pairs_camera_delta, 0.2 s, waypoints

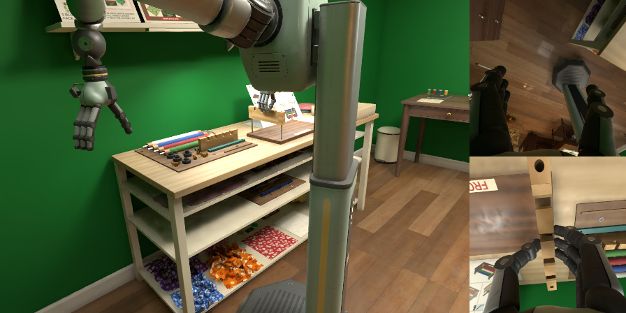R 179 -259 1649, -3 93 36, -74 23 -64, 16, tips 0 -18 145, 23 16 147, 0 16 147, -23 16 147. L -345 -56 818, 5 94 34, 45 -32 83, 126, tips 0 76 145, 23 -74 147, 0 -74 147, -23 -74 147. Base. Camera 503, -5 -94 -34

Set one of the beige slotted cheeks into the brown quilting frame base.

R: position x=+1 y=+5 z=+1 rotation rx=-0.9 ry=+0.1 rz=-0.2 grip=-14 thumb thumb_x=+0 thumb_y=+18 thumb_z=-8 index index_x=+0 index_y=-10 index_z=-4 middle middle_x=+0 middle_y=-11 middle_z=-4 ring ring_x=+0 ring_y=-11 ring_z=-4 | L: position x=+0 y=+0 z=+0 rotation rx=+0.1 ry=+0.0 rz=+0.0
